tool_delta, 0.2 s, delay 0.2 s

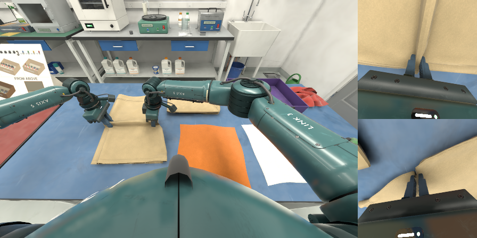R -124 454 371, -15 99 1, 0 1 -100, 8. L -334 453 367, 16 99 1, -1 1 -100, 12. Base. Head 0 49. Camera 472, 0 75 66, 100 0 0

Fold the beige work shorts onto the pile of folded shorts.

R497500480500500500497 L502501478500500500495 B500500500 E499500
